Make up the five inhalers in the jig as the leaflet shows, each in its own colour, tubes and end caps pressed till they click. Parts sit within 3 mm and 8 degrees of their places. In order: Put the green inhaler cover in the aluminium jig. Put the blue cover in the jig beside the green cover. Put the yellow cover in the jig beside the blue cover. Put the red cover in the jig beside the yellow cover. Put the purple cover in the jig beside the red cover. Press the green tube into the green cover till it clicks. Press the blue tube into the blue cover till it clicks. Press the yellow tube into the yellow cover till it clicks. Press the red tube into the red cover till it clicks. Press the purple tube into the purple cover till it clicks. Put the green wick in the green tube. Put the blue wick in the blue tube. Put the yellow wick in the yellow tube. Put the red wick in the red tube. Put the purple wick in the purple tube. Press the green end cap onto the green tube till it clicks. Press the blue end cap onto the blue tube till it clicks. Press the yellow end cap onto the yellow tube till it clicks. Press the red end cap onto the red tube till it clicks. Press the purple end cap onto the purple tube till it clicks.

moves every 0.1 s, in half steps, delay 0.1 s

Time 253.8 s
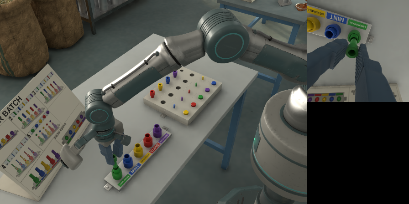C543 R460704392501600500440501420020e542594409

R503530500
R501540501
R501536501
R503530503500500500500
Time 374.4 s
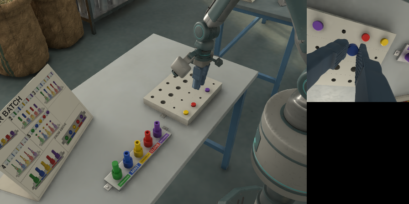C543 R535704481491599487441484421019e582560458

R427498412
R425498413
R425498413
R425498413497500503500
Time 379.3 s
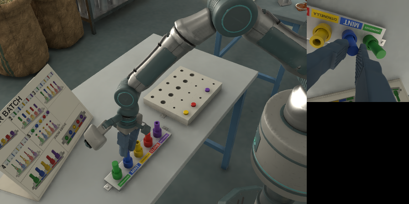C543 R468710404487598483442479422019e548583421

hold
hold
hold
hold
R503476503
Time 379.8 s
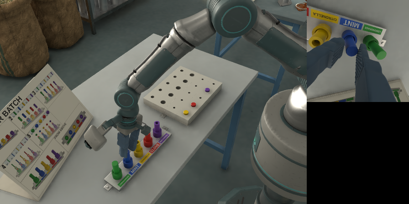C543 R468711404487598483442479421026e547583421

R506458505
R528452526
R552464549
R569476570501500499500
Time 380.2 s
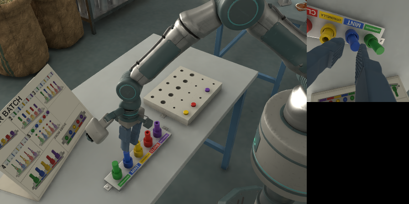C543 R473703409487598484442479421026e553576424

R573490577
R576500577501500496500
R577502578
R577500578503500497500
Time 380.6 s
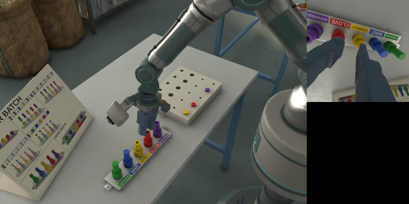C543 R489702425488598484442480421026e561568432

R577500578
R579502577503500497500
R577502578503500497500
R577502578
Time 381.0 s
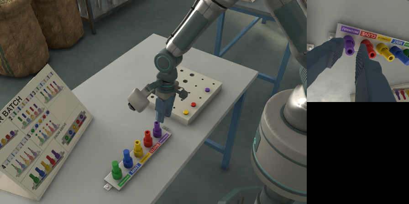C543 R505703442489598485442481421026e569563440

R577504578503500497500
R576512577
R571524573503500497500
R558542558503500497500
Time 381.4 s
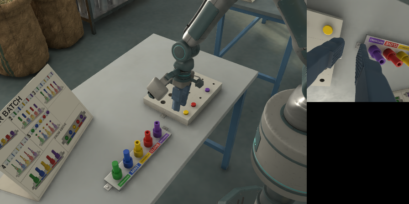C543 R520705458489598486441482421026e574561449

R541554541504500498500
R522552521
R510538507
R504518501501500499500
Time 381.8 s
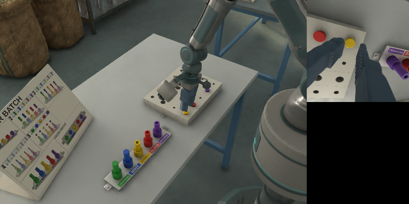C543 R525716464490599487441484421026e570566455

R503504500
hold
hold
hold
R501498499
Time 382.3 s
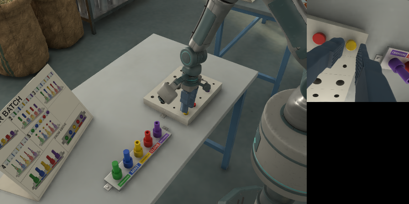C543 R525717464491599487441484421026e569567455

R500498497
R501498496
hold
R501498499
hold
